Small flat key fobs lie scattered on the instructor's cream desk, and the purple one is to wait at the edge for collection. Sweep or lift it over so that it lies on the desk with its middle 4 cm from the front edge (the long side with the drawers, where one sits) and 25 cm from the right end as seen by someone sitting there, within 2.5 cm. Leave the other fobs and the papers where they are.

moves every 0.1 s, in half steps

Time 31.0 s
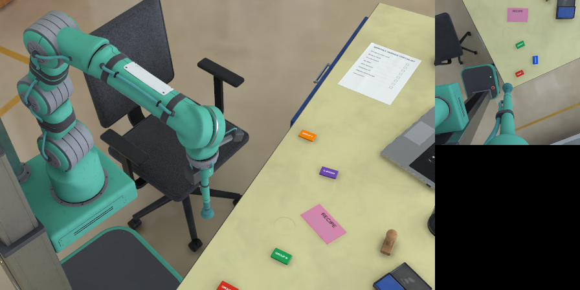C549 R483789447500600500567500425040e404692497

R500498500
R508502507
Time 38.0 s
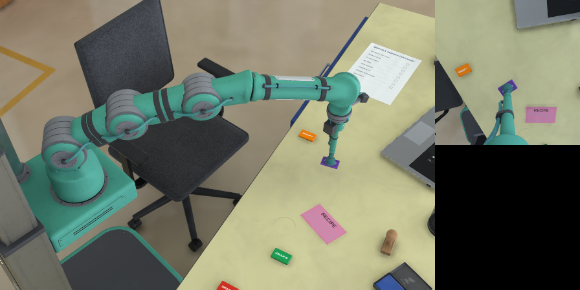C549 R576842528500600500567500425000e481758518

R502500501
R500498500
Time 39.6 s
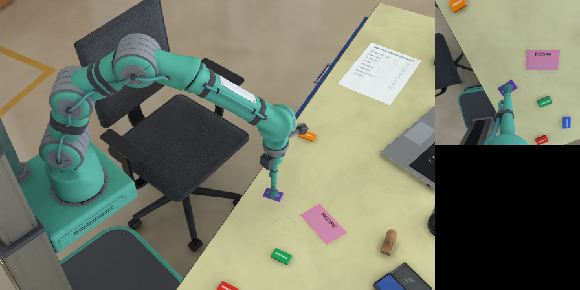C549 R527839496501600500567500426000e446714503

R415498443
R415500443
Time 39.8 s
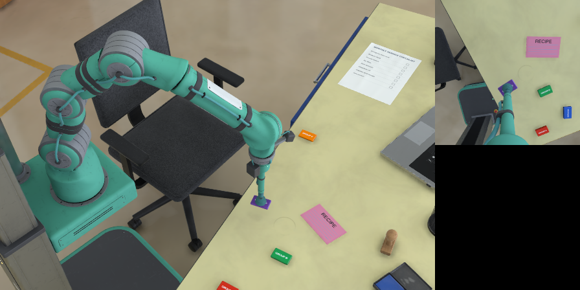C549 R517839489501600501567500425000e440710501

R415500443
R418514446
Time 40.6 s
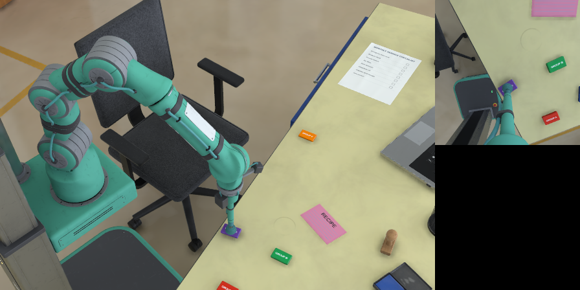C549 R497853476500600500567500425000e432709495

R502514501500500500530
hold
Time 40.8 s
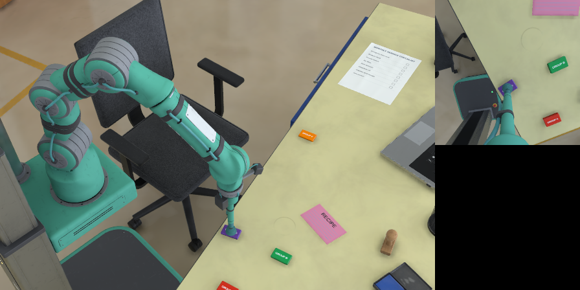C549 R497854476500600500567500425000e433709495

hold
R500502500
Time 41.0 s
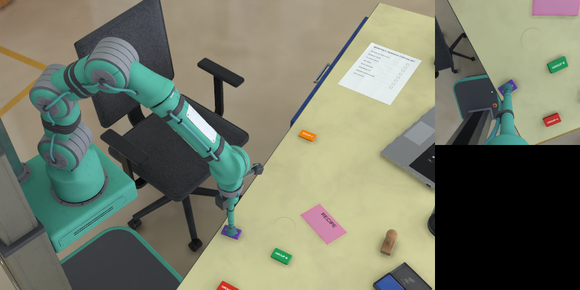C549 R498854476500600500567500425040e433709495

Re511486497
R500494500
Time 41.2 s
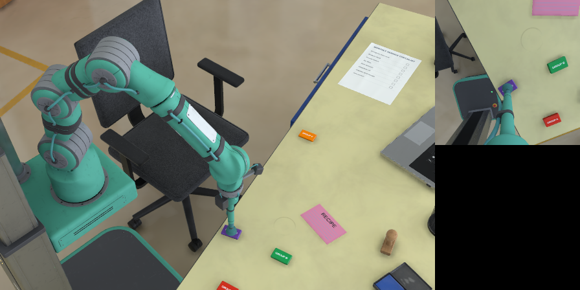C549 R498854476500600500567500425040e433709494

R500484500
R500464500
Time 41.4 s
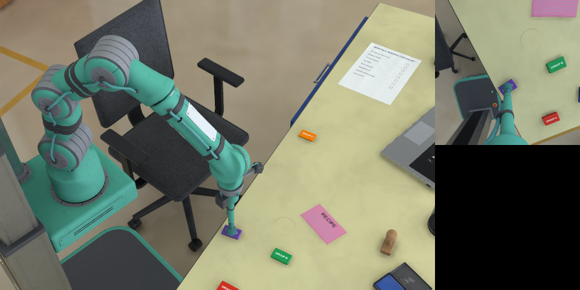C549 R498852476500600500567500425040e433708495

R499446502
R500430500
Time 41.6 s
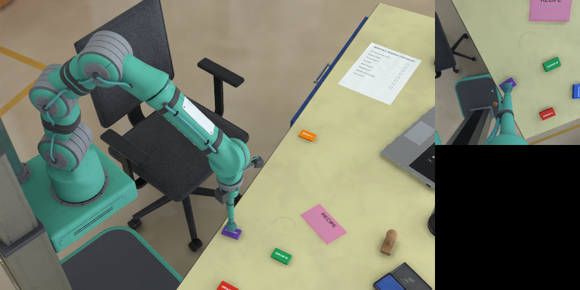C549 R498846476500600500567500426040e430705496

R500420500
R500430500
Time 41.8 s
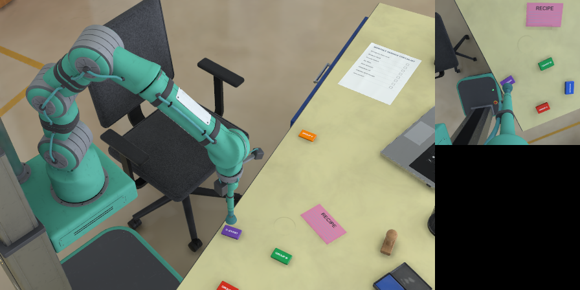C549 R498839476500600500567500425040e425702497

R499452502
R500476500
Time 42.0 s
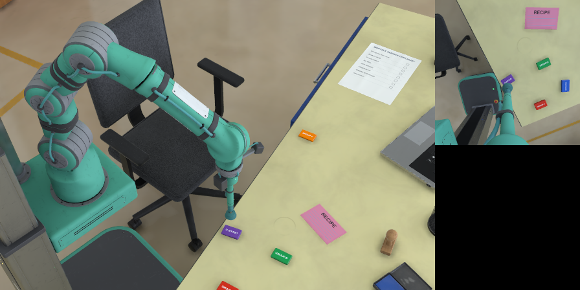C549 R498833476500600500567500425040e422700498

R500490500
hold
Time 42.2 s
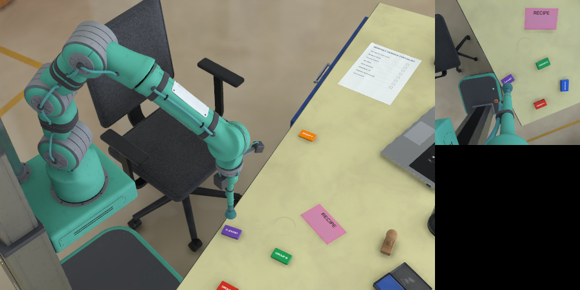C549 R498832476500600500567500425040e422700498

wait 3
R500500500
R502500501
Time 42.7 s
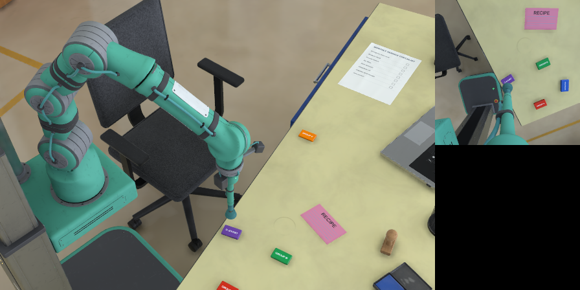C549 R498832476500600500567500425040e422700498

R502500501
hold
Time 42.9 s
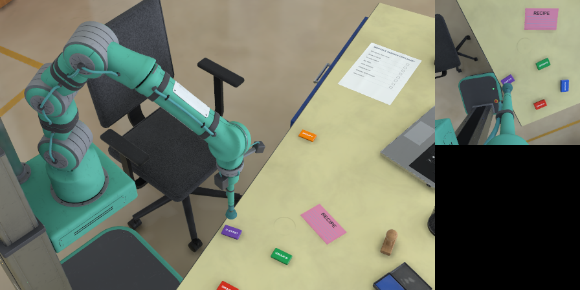C549 R498832476500600500567500425040e423700498

hold
hold
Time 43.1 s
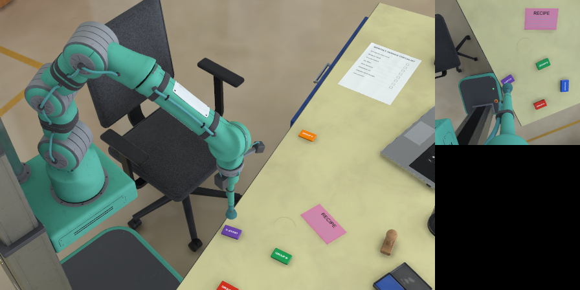C549 R498832476500600500567500425040e423700498

hold
hold
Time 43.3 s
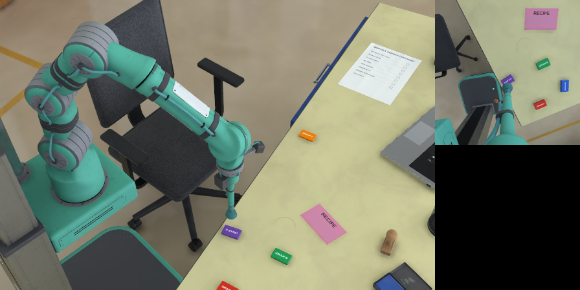C549 R498832476500600500567500425040e423700498

hold
hold
